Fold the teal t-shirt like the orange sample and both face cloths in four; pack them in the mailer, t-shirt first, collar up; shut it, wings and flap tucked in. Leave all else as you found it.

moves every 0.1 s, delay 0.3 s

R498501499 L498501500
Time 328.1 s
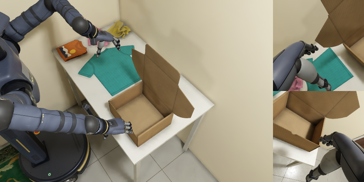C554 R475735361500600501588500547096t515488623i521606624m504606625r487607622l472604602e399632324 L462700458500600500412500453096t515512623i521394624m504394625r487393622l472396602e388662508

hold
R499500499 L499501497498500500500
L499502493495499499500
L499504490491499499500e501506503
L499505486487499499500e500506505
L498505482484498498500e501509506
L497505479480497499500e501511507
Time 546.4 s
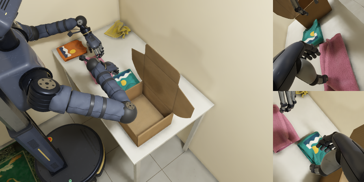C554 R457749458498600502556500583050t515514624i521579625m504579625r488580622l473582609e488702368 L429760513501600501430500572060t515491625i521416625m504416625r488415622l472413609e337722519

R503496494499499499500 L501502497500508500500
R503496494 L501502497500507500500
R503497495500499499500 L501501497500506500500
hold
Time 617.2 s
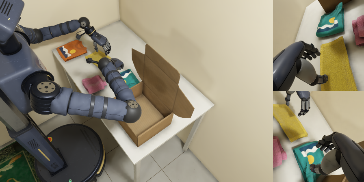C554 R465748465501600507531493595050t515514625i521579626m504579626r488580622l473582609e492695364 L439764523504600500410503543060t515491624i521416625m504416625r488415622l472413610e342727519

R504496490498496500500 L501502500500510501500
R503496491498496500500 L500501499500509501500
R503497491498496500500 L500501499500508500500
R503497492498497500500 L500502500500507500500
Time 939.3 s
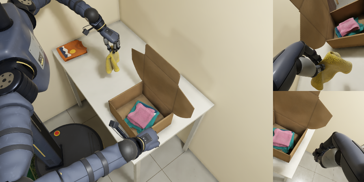C554 R507713342495598522581491558000t513542623i522549625m504551625r487551621l472553609e424644274 L465718476501600499409502540001t519462625i520444627m505447625r487453622l472451610e378665540

L515495463500508500500e543508481
L515497463500507500500e542509478
L516500463500505500500e540509475
L519501464500503500500
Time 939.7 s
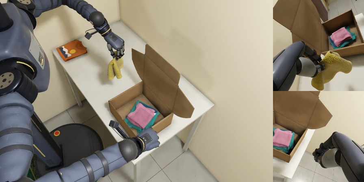C554 R507713342495598522581491558000t513542623i522549625m504551625r487551621l472553609e424644274 L472714460500600500415500553001t519462625i520444627m505447625r487453622l472451610e394670535

L519501465500503500500
L519501465500503500500
L520501465500503499500
L520502466500502499500
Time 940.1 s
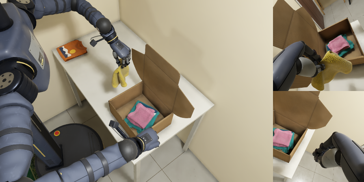C554 R507712342495598522581491558000t513542623i522549625m504551625r487551621l472553609e424644274 L479714447499600500418500558001t519462625i520444627m505448625r487453622l472451610e410673525

L519502467500502500500
L519502469500502500500
L519502470500503499500
L518503471
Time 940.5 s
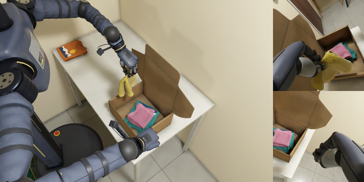C554 R507713342495598522581491558000t513542623i522549625m504551625r487551621l472553609e424644274 L488714432500600500421500561001t519462625i520444627m505448625r487453622l472451610e423676513

L518503472
L519505472500501500500e519496468
L520508472
L520510475
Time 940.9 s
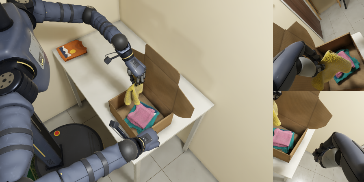C554 R507713342495598522581491558000t513542623i522549625m504551625r487551621l472553609e424644274 L498716417499600500423500564001t520462625i520444627m505448625r487453622l472451610e432676500

L518512478
L514513483
L509514488
L505516492
